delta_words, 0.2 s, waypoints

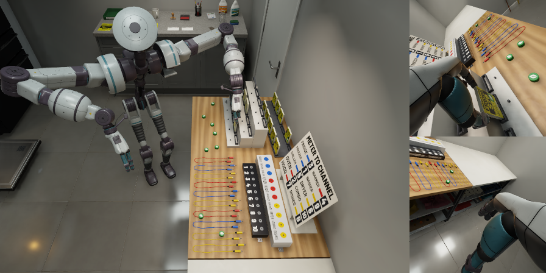R -408 1096 853, 0 100 0, 50 0 -86, 119, tips 21 -14 152, 30 130 154, 6 130 155. L 238 1206 1305, 15 99 -2, -1 2 100, 45, tips 22 -13 153, 21 -102 154, 9 -56 78. Base. Camera 2194, 1 73 68, 100 -1 0

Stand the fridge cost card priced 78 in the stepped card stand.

R right 0 L down 11 close 15t500480498i502520498m500500500 B500500500
